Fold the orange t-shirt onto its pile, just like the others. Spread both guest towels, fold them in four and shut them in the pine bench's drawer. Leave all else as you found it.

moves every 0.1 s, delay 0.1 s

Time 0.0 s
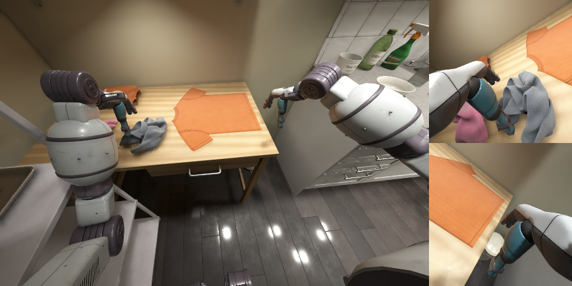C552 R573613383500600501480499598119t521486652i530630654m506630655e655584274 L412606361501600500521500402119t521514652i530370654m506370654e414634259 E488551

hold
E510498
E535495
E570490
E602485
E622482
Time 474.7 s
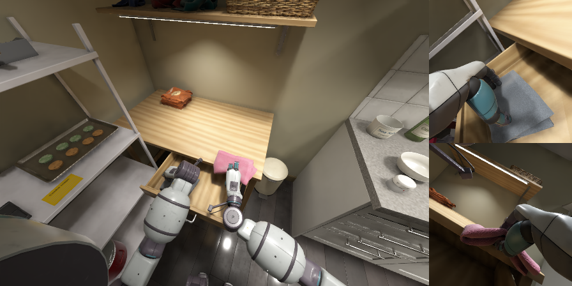C549 R526667350514556582509417555007t523547651i529575655m506575654e608648220 L450691343500600500590500455084t521494653i530390654m506390654e432661226 E512548

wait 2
L500501500t500499501
hold
Lt500501501i500498500m500497500
L499501501
L498501502t500502500i500497500m499495500
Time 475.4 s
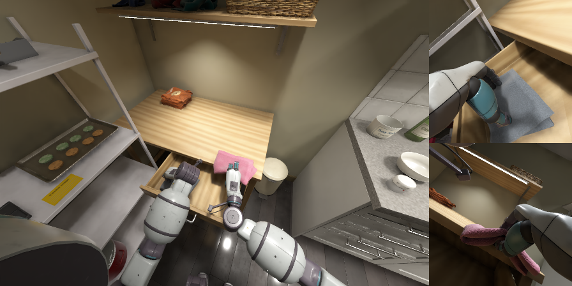C549 R526667350514556582509417555007t523547651i529575655m506575654e608647220 L450692343500600500590500455086t521496654i530389654m506390654e432661225 E512548

L497500502t500502500i500497500m499495500
L497500501t500504500i500496500m500496500
L497501501m500497500
L497501501t500504500i500496500m500497500
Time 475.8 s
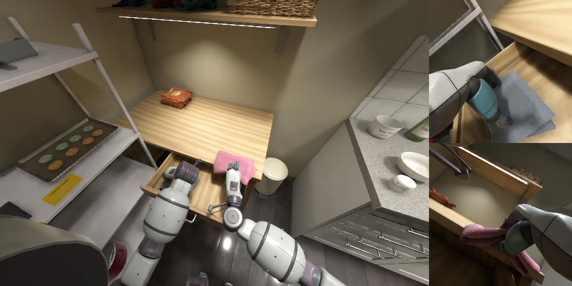C549 R526667350514556582509417555007t523547651i529575655m506575654e608648220 L449692344500600500590500455095t521500654i530385654m505384654e432661226 E512548

L497501502t500503499m500497500
Lt500504499i500496500m500496500e495500502
L498501501t500504499i500497500
L497500501t500504500i500497500m500497500
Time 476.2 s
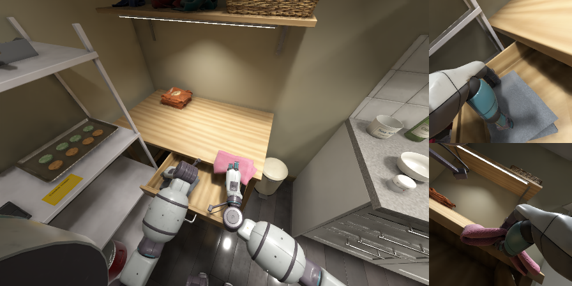C549 R526667350514556582509417555007t523547651i529575655m506575654e608648220 L448692344500600500590500455103t521505653i530382654m505381654e431661226 E512548

L497500502t500504500i500497500m500496500
Lt500502500
L498501501t500503500i499496500m500496500
L498500501t500502500i499498500
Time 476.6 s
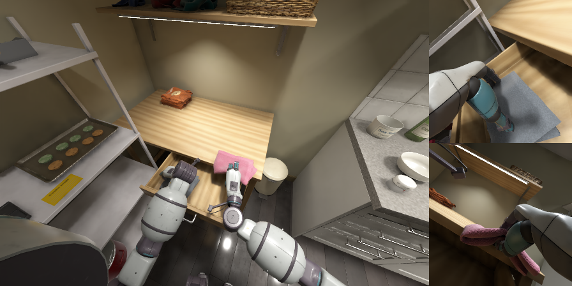C549 R526667349514556582509417555007t523547651i529575655m506575654e608647220 L447692345500600500590500455113t521510653i530377654m505377654e430661226 E512548

L497500501t500503499i500498500m500496500
L498500501t500501499i500499500m500498500
L497500501t500504498i500496499m500496500
L498500501
